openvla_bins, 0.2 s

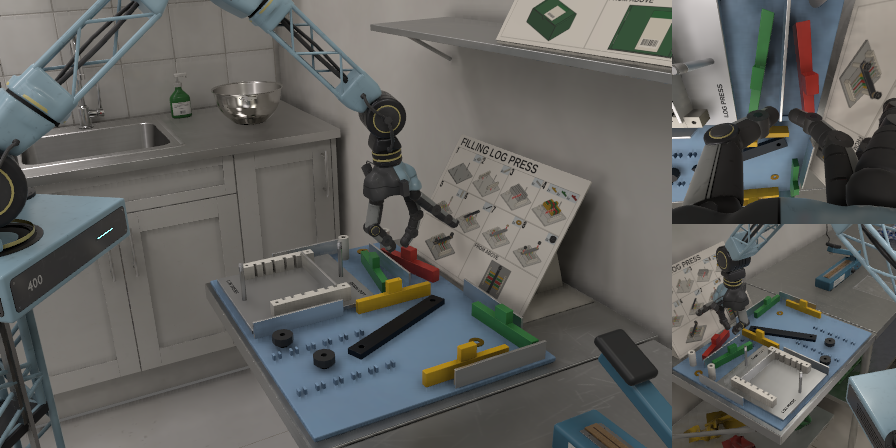R 131 33 1461, 15 90 41, 89 -30 34, 12, tips 0 -19 175, 30 125 157, 0 16 178, -30 123 159. Camera 1489, -4 -93 -37

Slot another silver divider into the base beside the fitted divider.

132 140 133 128 126 127 20 128 128 128 128 128 128 128 128 128 128 128 128
